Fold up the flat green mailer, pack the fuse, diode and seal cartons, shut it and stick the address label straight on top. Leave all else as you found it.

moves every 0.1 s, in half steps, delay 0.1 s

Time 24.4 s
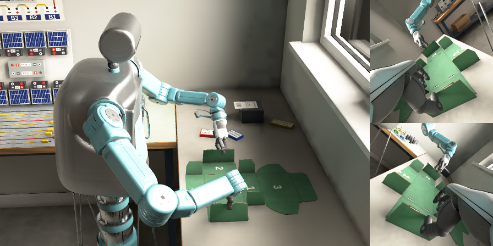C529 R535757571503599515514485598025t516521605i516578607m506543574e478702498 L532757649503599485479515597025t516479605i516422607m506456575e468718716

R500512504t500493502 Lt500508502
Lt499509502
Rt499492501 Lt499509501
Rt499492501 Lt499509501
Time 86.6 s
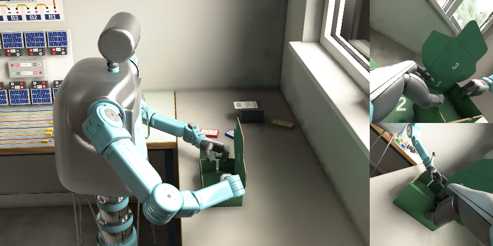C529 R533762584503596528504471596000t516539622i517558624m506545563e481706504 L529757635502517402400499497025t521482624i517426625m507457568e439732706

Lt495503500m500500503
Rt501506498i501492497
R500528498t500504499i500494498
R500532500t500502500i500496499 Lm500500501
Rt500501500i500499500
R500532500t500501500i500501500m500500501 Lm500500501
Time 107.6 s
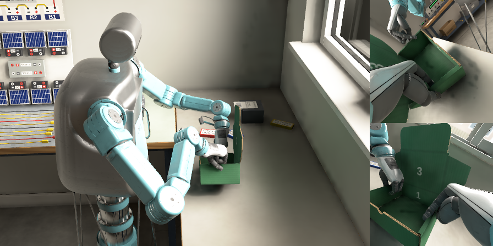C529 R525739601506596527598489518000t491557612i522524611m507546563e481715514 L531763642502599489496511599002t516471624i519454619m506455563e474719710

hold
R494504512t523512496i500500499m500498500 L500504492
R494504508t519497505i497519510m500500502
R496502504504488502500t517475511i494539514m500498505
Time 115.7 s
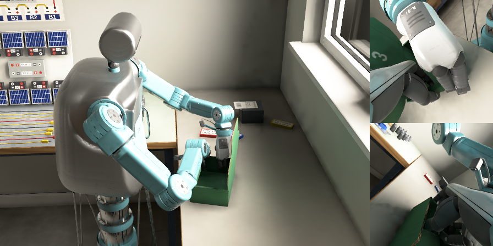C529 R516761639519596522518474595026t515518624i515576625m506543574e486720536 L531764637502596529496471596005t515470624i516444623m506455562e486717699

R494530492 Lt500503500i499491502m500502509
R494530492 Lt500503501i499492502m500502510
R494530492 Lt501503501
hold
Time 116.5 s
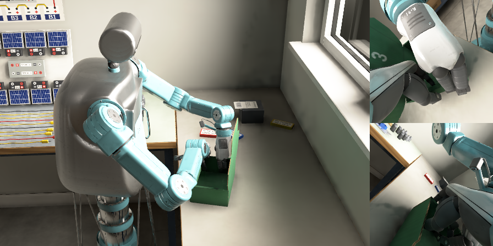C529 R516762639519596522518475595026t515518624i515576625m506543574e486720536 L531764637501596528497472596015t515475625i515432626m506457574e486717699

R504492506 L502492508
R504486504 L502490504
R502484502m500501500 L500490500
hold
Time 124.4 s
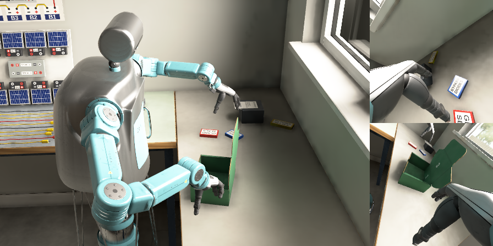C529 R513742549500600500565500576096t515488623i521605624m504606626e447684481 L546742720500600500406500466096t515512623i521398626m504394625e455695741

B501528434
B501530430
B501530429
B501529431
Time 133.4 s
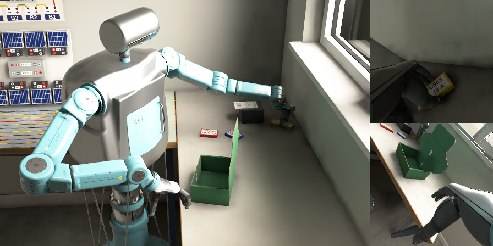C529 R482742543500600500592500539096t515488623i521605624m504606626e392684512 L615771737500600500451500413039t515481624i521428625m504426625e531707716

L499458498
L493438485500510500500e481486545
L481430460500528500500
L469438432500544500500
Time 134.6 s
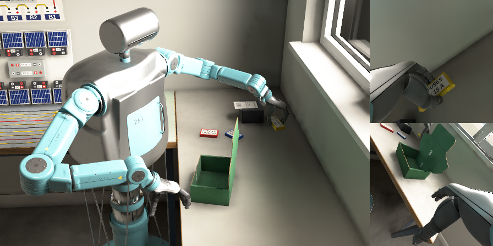C529 R482742543500600500592500539096t515488623i521605624m504606626e392684512 L599749700501600501403501476039t516482624i521428625m504427625e516697740

L456478402498562501500
L463480412498556501500
L470484431498546501500
L481490455500530500500t500490499
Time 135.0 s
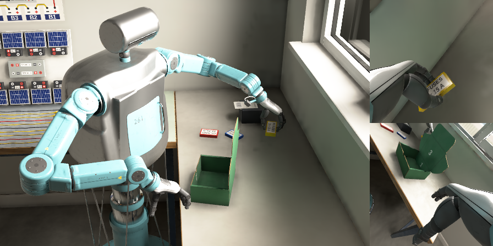C529 R482742543500600500592500539096t515488623i521605624m504606626e392684512 L590744680500600500402500521039t516482624i521428625m504427625e518694740

L492496479
hold
L500498500498500501500
hold
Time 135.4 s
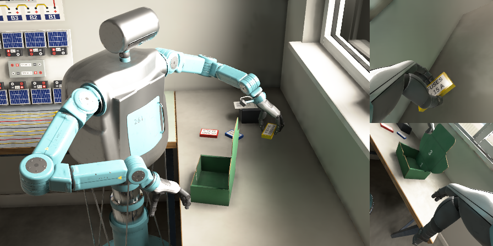C529 R482742543500600500592500539096t515488623i521605624m504606626e392684512 L586743672500600501408500538040t516482624i521428625m504427625e519694739

hold
hold
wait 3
B499499507
B496496521
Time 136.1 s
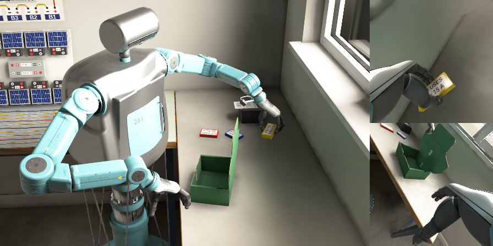C529 R482742543500600500592500539096t515488623i521605624m504606626e392684512 L586742672500600500408500538039t516482624i521428625m504427625e519694739

L500500500 B492492538
B489488552
B488486561
B488486564
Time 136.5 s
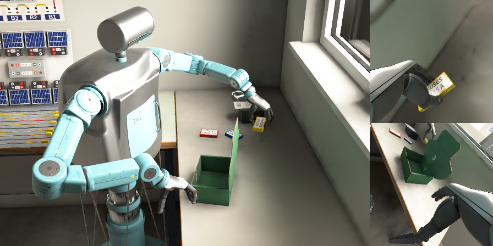C529 R489742549500600500586500551096t515488623i521605624m504606626e402684507 L575743691500600500403500526039t516482624i521428625m504427625e504694747

B488487562
B489489555
B492491543
B495494527
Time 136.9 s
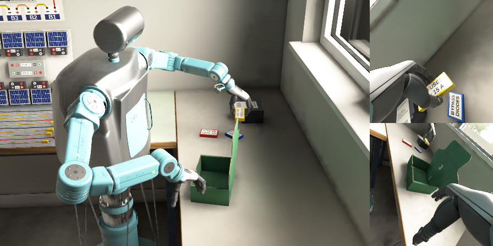C529 R497742558500600500577500564096t515488623i521605624m504606626e420684502 L559743712500600500400500509040t516482624i521428625m504427625e475694757

L502500500 B498498511
hold
hold
hold
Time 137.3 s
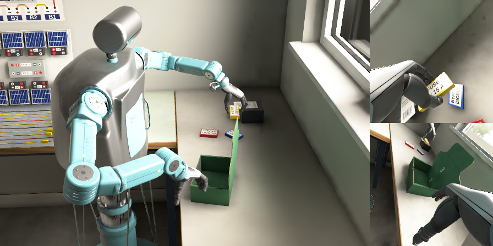C529 R499742561500600500573500568096t515488623i521605624m504606626e425684501 L553742718500600500400500504040t515482624i521428625m504427625e467694758

hold
hold
hold
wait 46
L490500476
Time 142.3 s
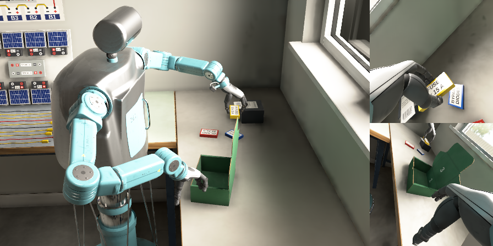C529 R499742561500600500573500568096t515488623i521605624m504606626e425684501 L553743718500600500400500504040t515482624i521428625m504427625e467694758

L480500447500502500500
L471500418500504500500
L466500401500506500500
L461500390500506500500
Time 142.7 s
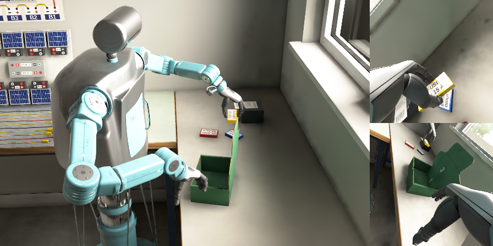C529 R499742561500600500573500568096t515488623i521605624m504606626e425684501 L549743708500600500400500506040t515482624i521428625m504427625e468699755

L458500386
L460498386498504500500
L460498386498506500500
L458500386500506500500
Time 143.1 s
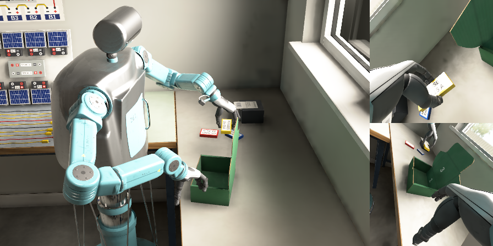C529 R499742561500600500573500568096t515488623i521605624m504606626e425684501 L541743684500600500400500509040t515482624i521428625m504427625e475712744

L459500388500506502500
L461500388500506502500
L464502385500506500500
L468502384498506500500
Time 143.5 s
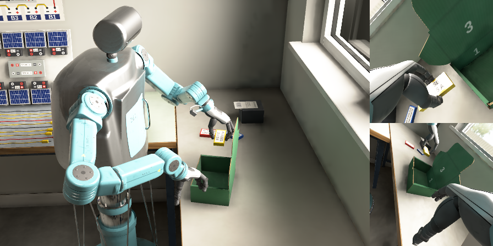C529 R499742561500600500573500568096t515488623i521605624m504606626e425684501 L531743656500600500401500514040t515482624i521428625m504427625e482723725

L472502383498506500500
L476504382500506500500e524510396
L482508383500506500500
L486520392
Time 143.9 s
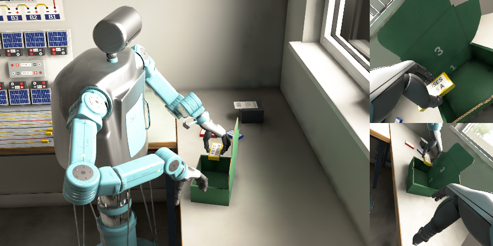C529 R499742561500600500573500568096t515488623i521605624m504606626e425684501 L526744631500600500402500518040t515482624i521428625m504427625e487728702

L490538408498504500500
L494562444
L497582478
L500586498e478516519
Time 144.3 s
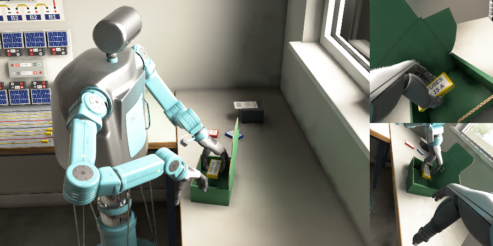C529 R499742561500600500573500568096t515488623i521605624m504606626e425684501 L524754614499600500402499520040t515482624i521428625m504427625e486729687

L501578504e484512518
L500558502e486508511
L498538500t500492499i499506499m501502500
L498520500t500497500i500502500m500501500
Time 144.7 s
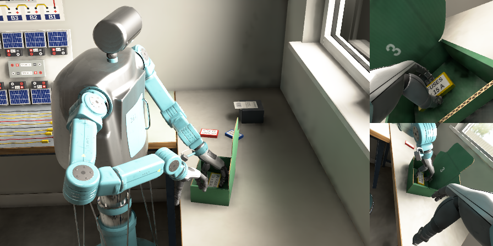C529 R499742561500600500573500568096t515488623i521605624m504606626e425684501 L524768614499600500402499520040t515482624i521428625m504427625e482732690

Lt500501500i500499500m500499500
Lt500501500
Lt500502500i500498500m500498500
Lt500502500i500497500m500497500
Lt500505500i500493500m500494500
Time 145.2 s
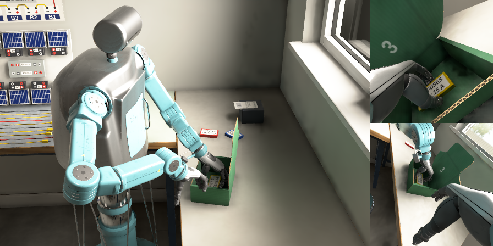C529 R499742561500600500573500568096t515488623i521605624m504606626e425684501 L523770614499600500402500520044t515484625i521426625m504425625e481732690

Lt500506500i500491500m500493500
Lt500504500m500494500
hold
Li500499500
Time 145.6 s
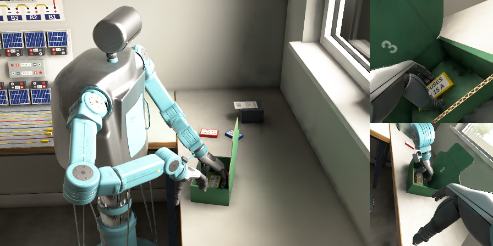C529 R499742561500600500573500568096t515488623i521605624m504606626e425684501 L523770614499600500402500520057t515489625i521417625m504418625e481732690

hold
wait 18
L500474502
L500444502
L498414500
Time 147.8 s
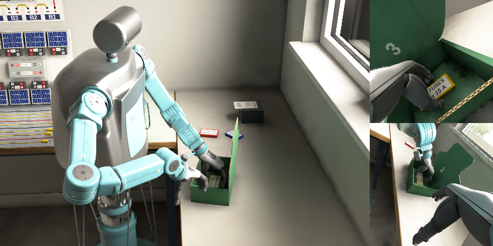C529 R499742561500600500573500568096t515488623i521605624m504606626e425684501 L523768614499600499402500520058t515490625i521417625m504417625e482732690

L491398506t500503500i500497500m500497500
L484408530502492500500t500507500i500493500m500493500e522486499
L483434561502484500500
L502464592500476500500
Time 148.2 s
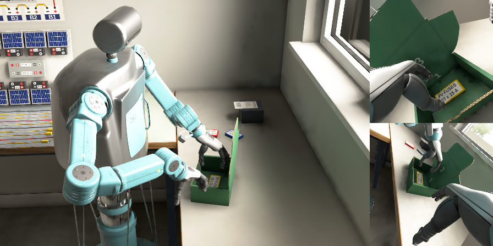C529 R499742561500600500573500568096t515488623i521605624m504606626e425684501 L521747619500600500401500517066t515494625i521412626m504413625e486729688

L521486612500470502500
L531496618502468502500
L533500618502468500500e489494578
L534504617502468500500e487490581
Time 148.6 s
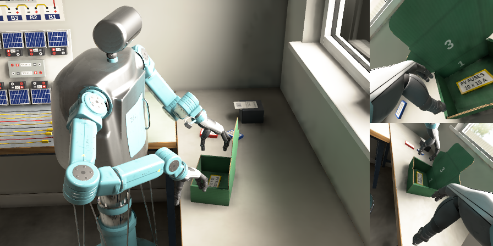C529 R499742561500600500573500568096t515488623i521605624m504606626e425684501 L525743642500600499400500495071t515497625i521410626m504410625e484730702

L536508617502468500500e480488576
L540514614500468500500e475486571
L541520612500468500500e474484565
L543526609502468500500e474484559
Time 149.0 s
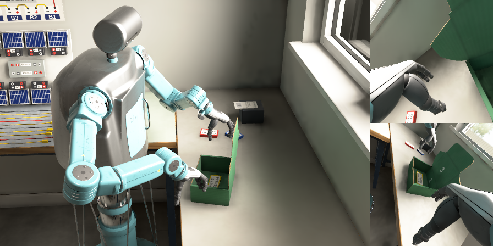C529 R499742561500600500573500568096t515488623i521605624m504606626e425684501 L534746667500600499404500472071t515497625i521410626m504410625e480727719

L545530609502468500500
L547532608502470500500
L547532608500470500500
L544530607500470500500
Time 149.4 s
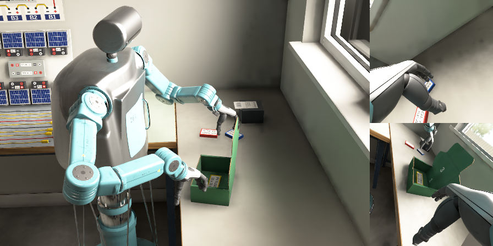C529 R499742561500600500573500568096t515488623i521605624m504606626e425684501 L543752691500600500413500450071t515497625i521410626m504410625e475724730

L541528601502470500500e494484526
L535524584502476500500
L528518561500482498500
L513510532500490498500
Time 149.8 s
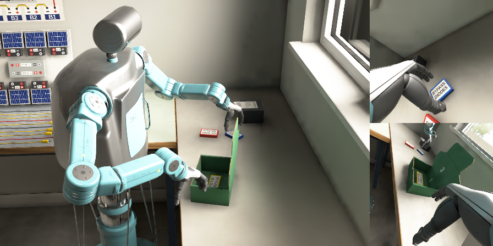C529 R499742561500600500573500568096t515488623i521605624m504606626e425684501 L552758711499600500425499434071t515497625i521410626m504410625e473721735

hold
L500500500502500500500
L500500500
hold
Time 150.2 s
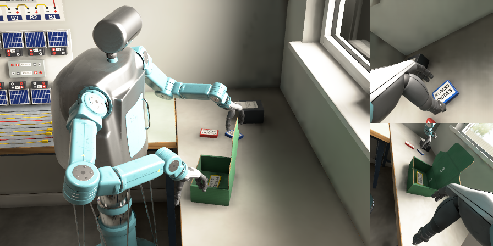C529 R499742561500600500573500568096t515488623i521605624m504606626e425684501 L553759713500600500427500432071t515497625i521410626m504410625e473720736

hold
L500502498
L501518496
L503534495t500498500i500502500m500503500
L501538496t500499500i500501500m500501500
L500538498t500494500i500504500m500502500
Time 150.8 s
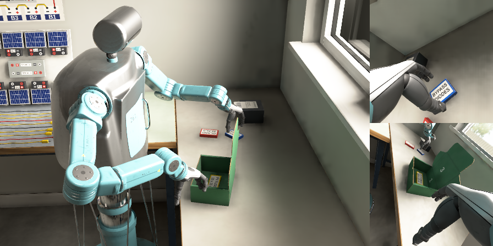C529 R499742561500600500573500568096t515488623i521605624m504606626e425684501 L553762713500600500427500432071t515496625i521410625m504411625e473722735

L500536498t500497500m500502500
L500534500t500497500
L500520500
Lt500497500i500502500
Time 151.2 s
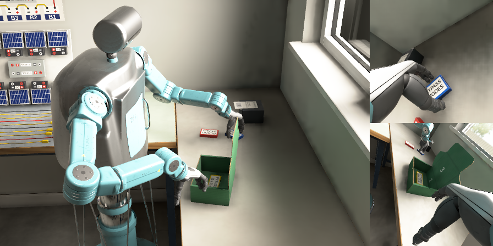C529 R499742561500600500573500568096t515488623i521605624m504606626e425684501 L553770713500600500427500432064t515493625i521414625m504413625e471724733

L500500500t500500499i499500500
Lt500499500i500502500m500503500
Lt500496500i500505500m500505500
Lt500494500m500505500
Lt500495500i500505500m500505500
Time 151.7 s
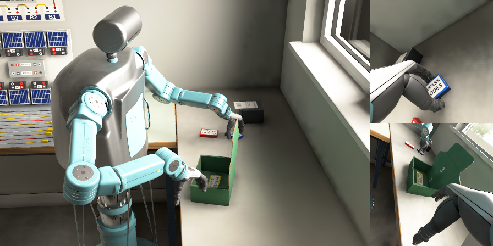C529 R499742561500600500573500568096t515488623i521605624m504606626e425684501 L553771713500600500427500432060t515491624i521416625m504416625e471724733

Lt500496500i500505500m500505500
Lt500496500i500505500m500505500
Lt500496500i500505500m500505500
Lt500501500i500501500m500505500
Lt500497500i500502500m500501500
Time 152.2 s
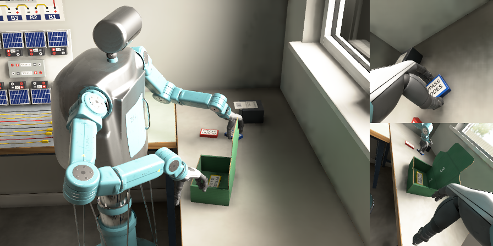C529 R499742561500600500573500568096t515488623i521605624m504606626e425684501 L553771713500600500427500432047t515485624i521423626m504423625e471724733

Lt500492499i500504499
Lt500487499i500507499m500501499
Lt500489499m500502499
Lt501489499i500508499m500505499
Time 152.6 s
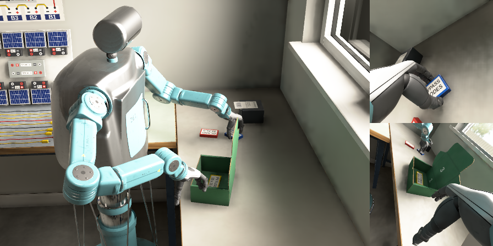C529 R499742561500600500573500568096t515488623i521605624m504606626e425684501 L553771713500600500427500432046t515484624i521424625m504423625e471724733

hold
hold
Lm500504499
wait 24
L500474500
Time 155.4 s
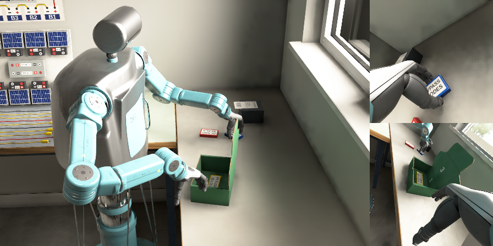C529 R499742561500600500573500568096t515488623i521605624m504606626e425684501 L553771713500600500427500432045t515484625i522424625m504424625e471724733

L499446494
L491430469500508500500e514486509
L479432441500518500500e515490503
L468450413500524500500e513502487
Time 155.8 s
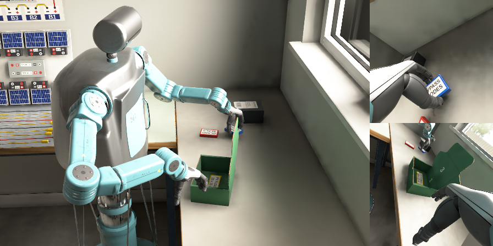C529 R499742561500600500573500568096t515488623i521605624m504606626e425684501 L553763711500600500426500433045t515484625i522424625m504424625e473722734

L462470394500530502500
L460480386500532502500
L460480386500532500500
L460480386498532500500
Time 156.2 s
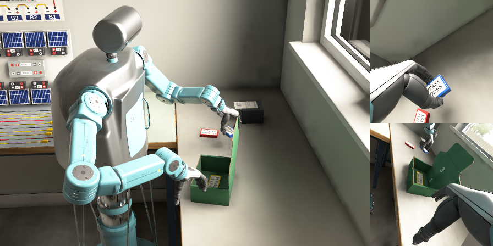C529 R499742561500600500573500568096t515488623i521605624m504606626e425684501 L546754692500600501414500448045t515484625i522424625m504424625e475724729

L460480386498532500500e525514447
L460480384498532500500e528512442
L460480386500532502500
L460480386500532502500
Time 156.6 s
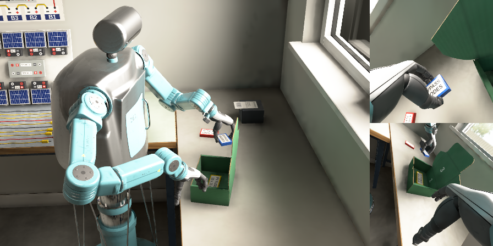C529 R499742561500600500573500568096t515488623i521605624m504606626e425684501 L536749664500600500404500473045t515484625i522424625m504424625e480728718

L460480386498532500500
L460480386498532500500
L464484385500534500500e522496423
L476496382500532500500e520492426
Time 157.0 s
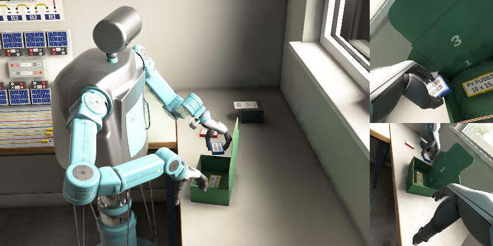C529 R499742561500600500573500568096t515488623i521605624m504606626e425684501 L527745639500600500400500497045t515484625i522424625m504424625e485730701

L487514388498530500500e513492431
L494544419498522500500
L500572453498514500500
L500584482
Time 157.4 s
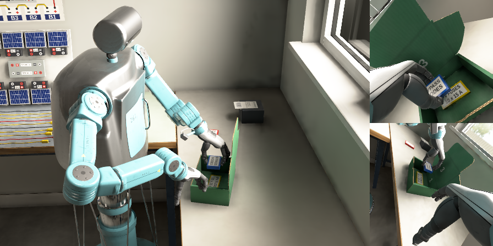C529 R499742561500600500573500568096t515488623i521605624m504606626e425684501 L524748617500600501402500518045t515484625i522424625m504424625e488728687

L500580498
L501562504t502489498i499507499
L500542502t501491499i499506499m500503499
L500520500t500497500i500502500m500501500
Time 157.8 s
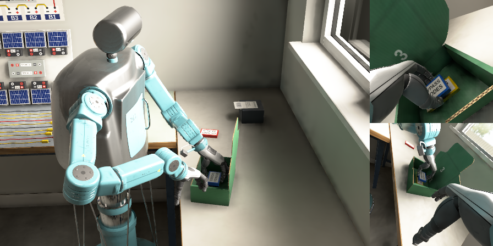C529 R499742561500600500573500568096t515488623i521605624m504606626e425684501 L524764614500600500402500520045t516484625i521424625m504424625e483732689

L500508502t499501500i501500500m500499500
Lt499501500i501499500m500498500
Lt500502500i500498500m500498500
L500500500t500502500i500497500m500497500
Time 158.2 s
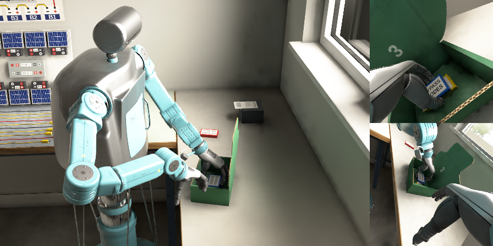C529 R499742561500600500573500568096t515488623i521605624m504606626e425684501 L524766614500600500402500520048t516486625i522424626m504423625e482732690

Lt500505500i500493500m500494500
Lt500506500i500492500m500493500
Lt500504500
hold
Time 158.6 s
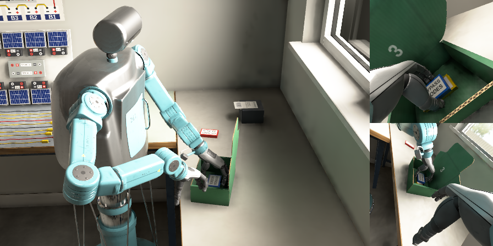C529 R499742561500600500573500568096t515488623i521605624m504606626e425684501 L524766614500600500402500520060t516491625i522416626m504416625e482732690

hold
Li499500500
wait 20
L500472500
L498438500e521486493
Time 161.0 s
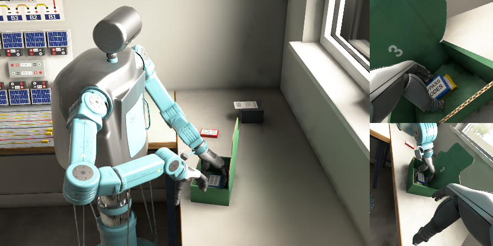C529 R499742561500600500573500568096t515488623i521605624m504606626e425684501 L524766614500600500402500520063t515492625i521414625m504415625e482732690

L484410504e526484490
L473402516500504500500t500503500i500497500m500497500
L476432559500522500500t500507500i500493500m500493500
L488472601502542502500
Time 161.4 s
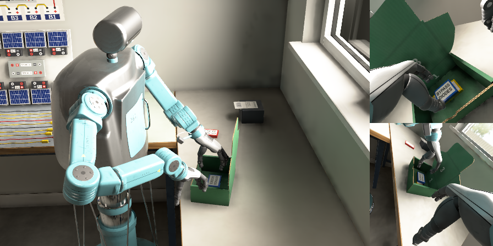C529 R499742561500600500573500568096t515488623i521605624m504606626e425684501 L521749616500600499402500521063t516492625i521414626m504414625e486730688

L497500626502552502500
L505510630500556502500
L505516630500556500500e470422685
L504518628500556500500e463396672
